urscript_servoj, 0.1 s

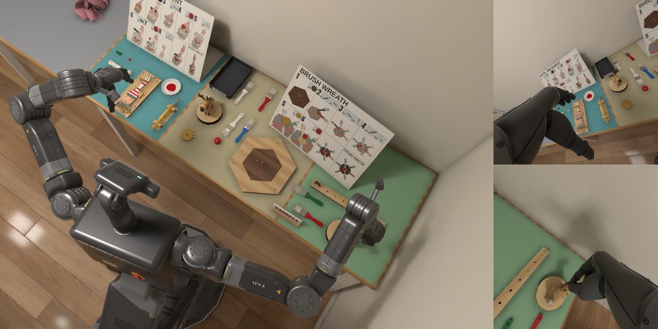R joints 92 93 -55 84 63 -113 82, 340 -672 181, 10 24 -97, -18 -95 -25, 0, tips 15 40 125, 16 54 126, 7 44 66, -10 41 59, -22 40 54. L joints 127 45 -59 107 -89 115 -120, 417 200 372, 0 0 -100, -100 0 0, 96, tips 15 12 123, 21 -106 124, 4 -106 125, -13 -107 122, -28 -104 102. Torso joints 179. Base. Camera -53 -425 1419, 35 14 -93, 37 -93 0
servoj([1.5999, 1.6163, -0.9617, 1.4623, 1.0949, -1.9697, 1.4368]) # right
rq_move(255) # right
set_thumb([0.015, 0.040, 0.125]) # right
set_index([0.016, 0.054, 0.126]) # right
set_middle([0.007, 0.044, 0.066]) # right
set_ring([-0.010, 0.041, 0.059]) # right
set_little([-0.022, 0.040, 0.054]) # right
servoj([2.2247, 0.7928, -1.0288, 1.8746, -1.5553, 2.0100, -2.0884]) # left
rq_move(0) # left
set_thumb([0.015, 0.012, 0.123]) # left
set_index([0.021, -0.106, 0.124]) # left
set_middle([0.004, -0.106, 0.125]) # left
set_ring([-0.013, -0.107, 0.122]) # left
set_little([-0.028, -0.104, 0.102]) # left
set_torso([0.179])
set_base([0.000, 0.000, 0.0000])

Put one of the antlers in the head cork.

servoj([1.5993, 1.6142, -0.9585, 1.4626, 1.0978, -1.9938, 1.4704]) # right
set_thumb([0.016, 0.048, 0.123]) # right
set_index([0.018, 0.046, 0.124]) # right
set_ring([-0.010, 0.041, 0.060]) # right
set_little([-0.021, 0.040, 0.054]) # right
set_base([0.000, 0.000, -0.0001])
